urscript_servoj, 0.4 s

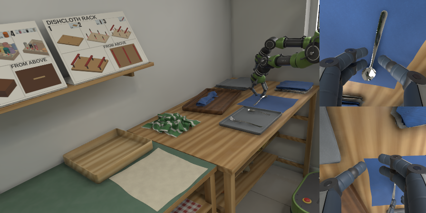R joints -6 10 81 -5 -53 -173, 594 -178 129, -2 -1 -100, -100 0 2, 20, tips 0 -19 146, 12 18 146, -12 18 146. L joints -25 5 76 -18 -44 -137, 515 23 59, -1 -17 -99, 99 11 -3, 17, tips 0 18 145, 12 -16 146, -12 -16 147. Torso joints 804. Base. Camera -188 1542 635, 70 -63 -35, -70 -71 -12
servoj([-0.0998, 0.1830, 1.4146, -0.0874, -0.9255, -3.0148]) # right
rq_move(215) # right
set_thumb([0.000, -0.019, 0.146]) # right
set_index([0.012, 0.018, 0.146]) # right
set_middle([-0.012, 0.018, 0.146]) # right
servoj([-0.4299, 0.0866, 1.3190, -0.3070, -0.7728, -2.3860]) # left
rq_move(221) # left
set_thumb([0.000, 0.018, 0.145]) # left
set_index([0.012, -0.016, 0.146]) # left
set_middle([-0.012, -0.016, 0.147]) # left
set_torso([0.804])
set_base([0.000, 0.000, 0.0000])

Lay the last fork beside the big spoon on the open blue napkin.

servoj([-0.0999, 0.1836, 1.4136, -0.0878, -0.9252, -3.0147]) # right
rq_move(214) # right
set_thumb([0.000, -0.019, 0.145]) # right
set_index([0.012, 0.018, 0.147]) # right
set_middle([-0.012, 0.018, 0.147]) # right
servoj([-0.3431, -0.0274, 1.5042, -0.4771, -0.9459, -2.1435]) # left
set_thumb([0.000, 0.017, 0.145]) # left
set_middle([-0.012, -0.017, 0.147]) # left
